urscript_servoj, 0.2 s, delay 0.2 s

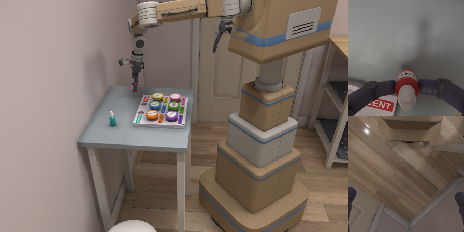R joints 89 -7 -96 76 -84 1 83, 360 -22 938, -2 0 -100, 0 100 0, 126, tips 0 -74 146, 0 74 147. L joints 80 60 -107 78 -62 -10 -93, 387 529 842, 7 16 -98, 93 -37 1, 20, tips 0 20 129, 0 -17 130. Torso joints 563. Base. Camera -885 1088 1559, 71 -44 -54, -54 -84 -2
servoj([1.5548, -0.1209, -1.6747, 1.3260, -1.4658, 0.0173, 1.4486]) # right
rq_move(0) # right
set_thumb([0.000, -0.074, 0.146]) # right
set_index([0.000, 0.074, 0.147]) # right
servoj([1.3903, 1.0433, -1.8629, 1.3539, -1.0852, -0.1808, -1.6298]) # left
rq_move(214) # left
set_thumb([0.000, 0.020, 0.129]) # left
set_index([0.000, -0.017, 0.130]) # left
set_torso([0.563])
set_base([0.000, 0.000, 0.0000])

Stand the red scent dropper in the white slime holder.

servoj([1.5547, -0.1203, -1.6760, 1.3225, -1.4643, 0.0181, 1.4444]) # right
servoj([1.3362, 1.3270, -1.8623, 1.7433, -1.0534, -0.3199, -1.5759]) # left
rq_move(243) # left
set_thumb([0.000, 0.012, 0.125]) # left
set_index([0.000, -0.004, 0.124]) # left
set_base([0.000, 0.000, -0.0002])
